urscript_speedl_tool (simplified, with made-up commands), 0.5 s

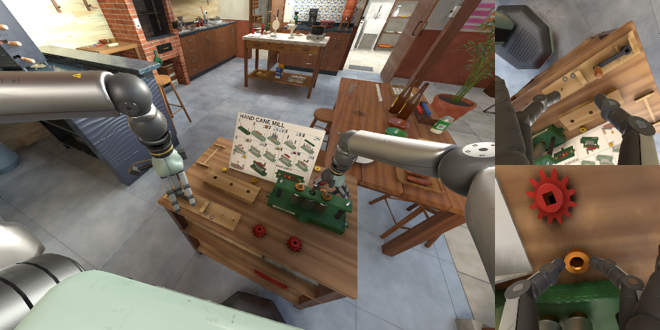R 362 647 450, 0 100 1, 89 0 -45, 31, tips 0 -26 145, 23 101 130, 0 23 146, -23 101 130. L -229 443 339, 0 100 1, -45 -1 89, 46, tips 0 32 145, 23 -98 133, 0 -31 147, -23 -99 132. Base. Camera 678, 0 72 69, 100 0 0

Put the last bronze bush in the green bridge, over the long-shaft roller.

right: speedl(in_tool([0.000, 0.000, 0.000, 0.00, 0.00, 0.00]), a=5)
right: rq_move(226)
right: set_thumb([0.000, 0.018, -0.006])
right: set_index([0.000, -0.020, 0.014])
right: set_middle([0.000, -0.024, -0.010])
right: set_ring([0.000, -0.019, 0.014])
left: speedl(in_tool([0.000, 0.000, 0.000, 0.00, 0.00, 0.00]), a=5)
left: rq_move(161)
left: set_thumb([0.000, 0.000, 0.000])
left: set_index([0.000, 0.000, 0.000])
left: set_middle([0.000, 0.000, 0.000])
left: set_ring([0.000, 0.000, 0.000])
set_base([0.000, 0.000, 0.000])
